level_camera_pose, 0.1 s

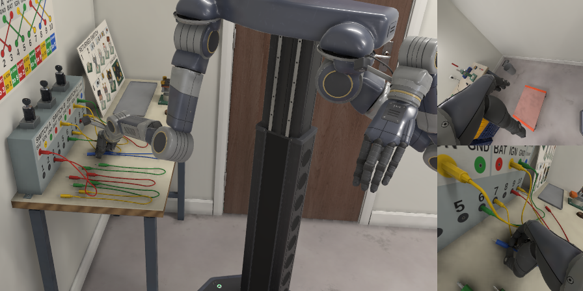R -396 889 1430, -35 93 -7, -21 0 98, 0, tips 18 37 105, 19 53 107, 6 43 69, -10 40 62, -21 39 56. L 320 480 765, 0 100 0, 58 0 81, 96, tips 15 12 123, 21 -106 124, 4 -106 125, -13 -107 122, -28 -104 102. Base. Camera 885, 2 50 87, 100 -5 0
R401722607465593493479500598000t500500500i500500500m500500500r500500500l500500500 L580620441500600500558500581096t500500500i500500500m500500500r500500500l500500500 B500500500

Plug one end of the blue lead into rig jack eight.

R401723607465593492479500598000t501504498i501495497m500500497r500500498l500500499
